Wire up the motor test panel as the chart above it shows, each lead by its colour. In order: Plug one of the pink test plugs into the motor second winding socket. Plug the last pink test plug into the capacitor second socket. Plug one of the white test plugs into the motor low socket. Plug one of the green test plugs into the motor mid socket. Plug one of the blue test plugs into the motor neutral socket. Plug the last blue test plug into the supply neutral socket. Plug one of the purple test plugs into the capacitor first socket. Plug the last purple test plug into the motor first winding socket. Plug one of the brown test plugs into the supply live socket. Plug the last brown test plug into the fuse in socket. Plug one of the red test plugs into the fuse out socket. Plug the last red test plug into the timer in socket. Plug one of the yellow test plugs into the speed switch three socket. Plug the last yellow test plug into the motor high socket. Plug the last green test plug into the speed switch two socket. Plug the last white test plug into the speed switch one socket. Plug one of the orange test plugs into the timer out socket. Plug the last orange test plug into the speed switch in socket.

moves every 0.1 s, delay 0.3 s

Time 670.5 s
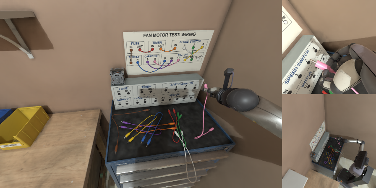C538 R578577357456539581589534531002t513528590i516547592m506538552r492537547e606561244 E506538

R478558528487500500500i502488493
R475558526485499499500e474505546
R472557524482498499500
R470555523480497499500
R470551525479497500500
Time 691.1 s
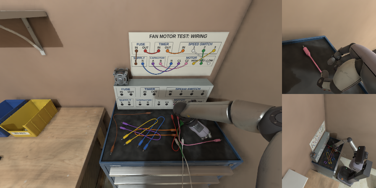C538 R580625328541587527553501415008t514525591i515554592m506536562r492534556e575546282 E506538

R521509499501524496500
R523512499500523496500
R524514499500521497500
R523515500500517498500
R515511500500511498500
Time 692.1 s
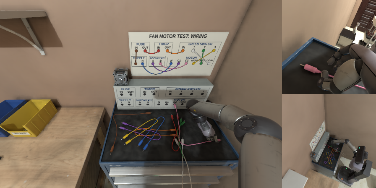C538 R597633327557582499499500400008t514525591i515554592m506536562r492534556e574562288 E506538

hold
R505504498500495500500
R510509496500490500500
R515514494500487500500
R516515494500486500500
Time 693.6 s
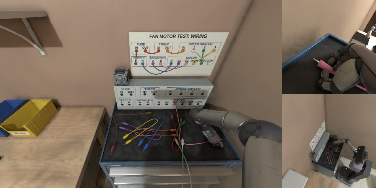C538 R606643326556582509516500401007t514525590i515554592m506536562r492534556e578564287 E506538

hold
hold
Rt499500500i501495500
Rt500500499i501497499r500500499
Rt500506497i501493496m500500498r500500498
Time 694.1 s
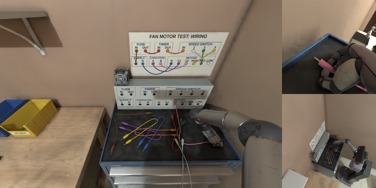C538 R606643326556582509516500401003t515528590i515550592m506536562r492534556e578564287 E506538

Rt501513494i502488493m500500497r500500497
Rt501514494i502488493
R499499500m500500497r500500497
R499495500
R499490499i501488493m500500497r500500498
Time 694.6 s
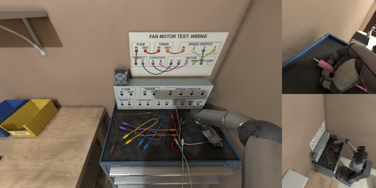C538 R606643326556583509516500401001t514528589i516547591m506536560r492534554e578564287 E506538

R499485499t502511495i500489495r500500498
R499479499t502507497i500493497m500500497r500500498
R499476499t502505498i501494498r500500498
R499477499i501494497m500500498r500501498
Rm500501498
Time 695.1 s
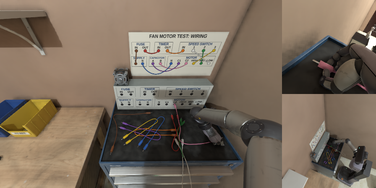C538 R605640326556582509516500401001t513529590i516548591m506536556r492534550e578563286 E506538

hold
hold
Rt501506497m500501500r500501499
hold
R498496499501499500500
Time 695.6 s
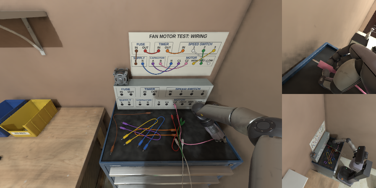C538 R606633326556582509516500401002t514528590i516548592m506537553r492535548e579558284 E506538

R496484499504496501500
R494470498508491502500
R492454496512487503500
R489444494514484504500t501507497i501493496
R486436494514483505500t502508496i502492495
R484433495513482506500t501507497i501493496r500501499
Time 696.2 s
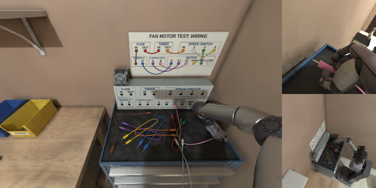C538 R604628326554583517522506403002t514528590i516548592m506538553r492536547e582551278 E506538

R481432496511483505500
R478433496510484505500t501508497i500492496
R474434496507486504500t502510496i502491495
R469436497506486504500t502506498i501494497
R463440497504487504500
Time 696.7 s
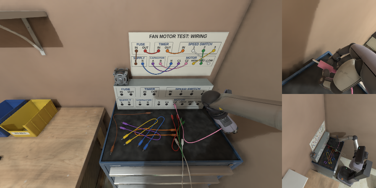C538 R598601326540580545544526414002t514528590i515548591m506538553r492537546e588536258 E506538

R455446499504486504500
R447455500503487504500t501507497
R440465502503487503500
R435476503503487503500
R432487505503487504500
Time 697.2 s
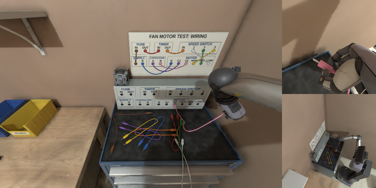C538 R583576325525578558558536427002t514528590i515548592m506538553r492537546e585528250 E506538

R431497508503488504500t501508496i501493496
R432506511502488504500t502509496i502491496
R434516515502488504500t502511495i502490495
R437525519502488504500t502512494i502489493
R443533522502489504500t502513493i502488492
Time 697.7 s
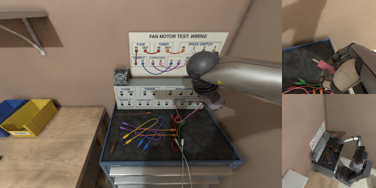C538 R556569328510576564568542440002t514528590i515548592m506538553r492537546e575522255 E506538

R448539525502490503500t502513493
R453545528502490503500
R457548529501490503500
R462551531501489503500
R466553532501488503500
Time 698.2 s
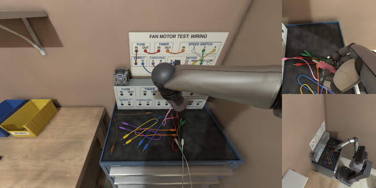C538 R532580337497574567575546453001t514529590i515547591m506538553r492537546e562524268 E506538

R472555533502486503500
R477557535502484504500
R485558537501481504500
R492558539501479504500
R497555540501478505500
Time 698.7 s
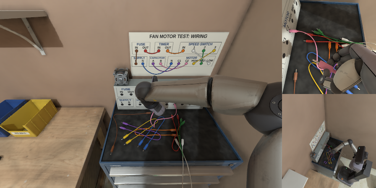C538 R516602350482573566580550466001t514529590i515547591m506538553r492537546e553534283 E506538

R500550540501478505500
R501540537501481505500
R501530531500484505500
R501518520
R501508510
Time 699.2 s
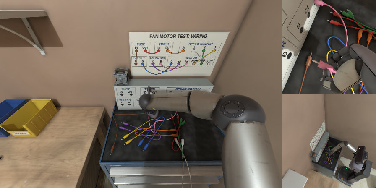C538 R512623364461571558582555488001t514529590i515547591m506538553r492537546e553548291 E506538

R501502503501498500500t502512495i502489494
Rt502508497i502493496
Rt502506498i501494497
hold
hold
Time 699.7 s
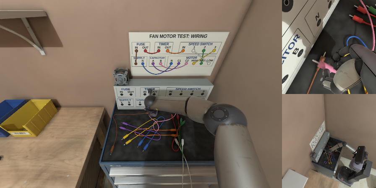C538 R512631373450569552581559500001t513529590i516547592m506538553r492537546e555557295 E506538

hold
hold
hold
hold
hold
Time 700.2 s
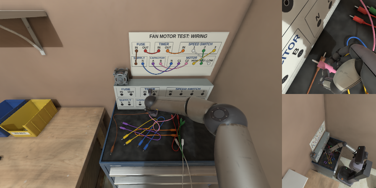C538 R512631373450569552581559500002t514528590i516548592m506538553r492537546e555557295 E506538

hold
hold
hold
R498501503501504500500
R497503507502507499500
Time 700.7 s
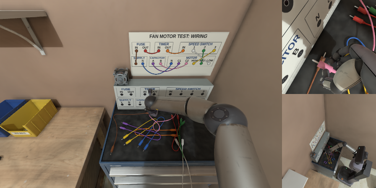C538 R512631373450569552581559500002t514528590i516548592m506538553r492537546e555557295 E506538

R496504510502510499500
R495504510502510499500
R496503510501508500500
R498501510
R499499509501502500500
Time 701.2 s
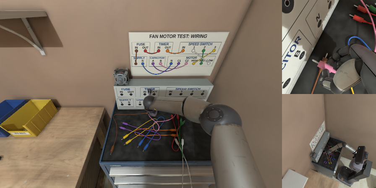C538 R512633375455569557581558495002t514528590i516548592m506538553r492537546e550559296 E506538

R499499507
R499499504
R499499503
R499498502
R499497501
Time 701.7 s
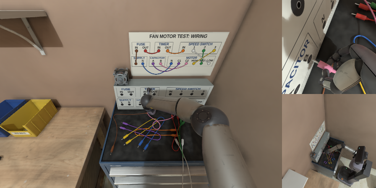C538 R511633379458568560581558491002t514528590i516548592m506538553r492537546e547561297 E506538

hold
R500497500
hold
R500498501
hold
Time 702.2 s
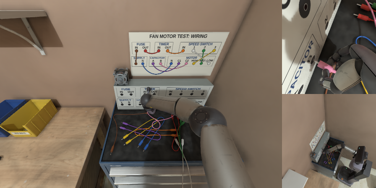C538 R511633381458568560581558491002t514528590i516548592m506538553r492537546e547562297 E506538

hold
Rt501508497i501492496
Rt501509496i501491495
Rt502510495i502490494
Rt502512494i502489493
R500498499t503514493i503487492
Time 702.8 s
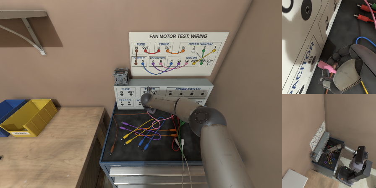C538 R511632381458568560581558491002t514528590i515548592m506538553r492537546e547562298 E506538

R502496499
R502495499
R502496499t502512494i502488493
R501498500t502508497i502492496
R500498501t501506497i501493497
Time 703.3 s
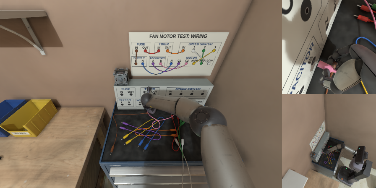C538 R512632381458568560581558491001t514529590i515548591m506538553r492537546e547562297 E506538

R500498502502501498500t502507497
R499498502503502494500t502509496i501491495
R499498503504502490500t502510495i502489494
R499498503504502486500t503512494i503488493
R498498504505502484500t503513493i502487492
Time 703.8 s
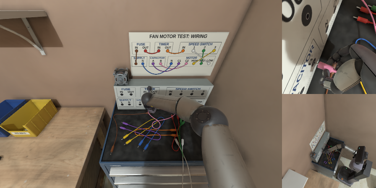C538 R512632381459568561581557491002t513529590i515548592m506538553r492537546e546562298 E506538

R498498504505502483500t504514493i502486491
R498498504505502482500
R498498503505502482500t503514493
R498497503504501482500
R498498503502500483500
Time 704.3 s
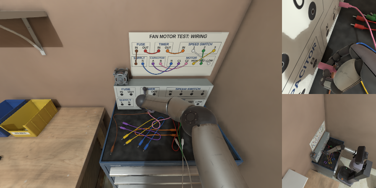C538 R513632383475571566591541491001t513529590i515548592m506538553r492537546e537562298 E506538

R498498502500500486500
hold
hold
hold
hold
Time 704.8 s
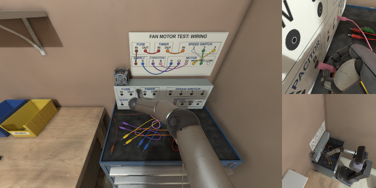C538 R513632383491573568597520491001t512529590i515548592m506538553r492537546e530565298 E506538

R499499504500500504500t505517490i504483489
R499498505500500510500t505518490i504482488
R499498506500499515500
R499498507501499519500
R499498507501499520500
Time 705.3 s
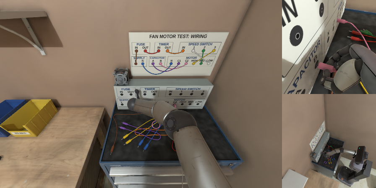C538 R513632383492574567598519490001t512529590i515548592m506538553r492537546e530566298 E506538

R499498508500500521500
R499498508500500521500
R500498508500500519500
R499498508501499507500
R498498506501499493500
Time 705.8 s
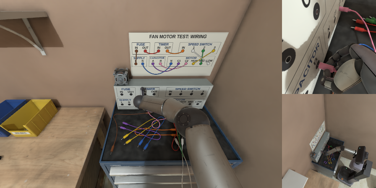C538 R512631384473569567589544490001t512530590i515548592m506538553r492537546e540563299 E506538

R498497505501499482500
R497498505501500478500
R497498506501500477500
R497498506501500477500
R498497506501500483500
